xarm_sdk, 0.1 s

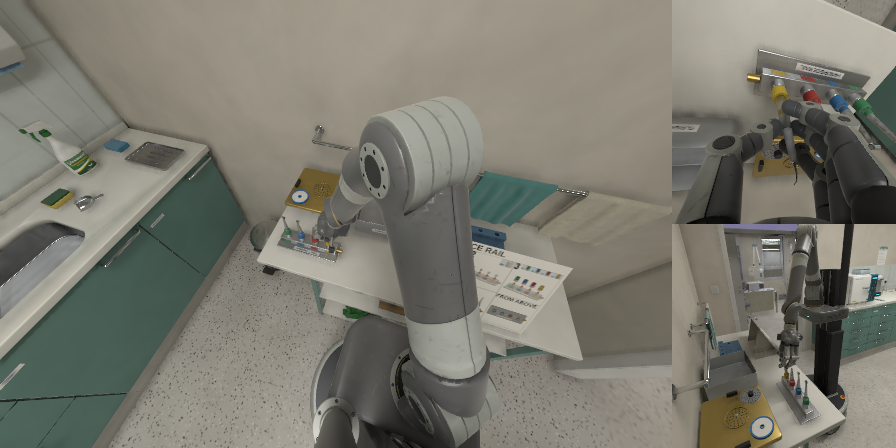R 458 361 149, 27 23 -93, -24 96 17, 8, tips 0 -14 174, 30 5 175, 0 18 179, -30 4 176. Base. Camera 8 180 903, 54 19 -82, 33 -95 0
arm.set_servo_cartesian([457.9, 361.4, 148.5, 169.6, 18.5, -169.5])
arm.set_gripper_position(46)
arm.move_thumb(0.0, -13.6, 174.3)
arm.move_index(30.3, 5.4, 175.4)
arm.move_middle(0.0, 18.0, 178.9)
arm.move_ring(-30.3, 3.7, 175.5)
base.move(0.0, 0.0, 0.0)

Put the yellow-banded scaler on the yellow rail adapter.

arm.set_servo_cartesian([455.5, 360.7, 144.5, 169.2, 21.0, -170.1])
arm.set_gripper_position(0)
arm.move_thumb(0.0, -5.4, 170.7)
arm.move_index(30.3, 5.4, 175.2)
arm.move_middle(0.0, 6.5, 175.0)
arm.move_ring(-30.3, 3.4, 175.4)
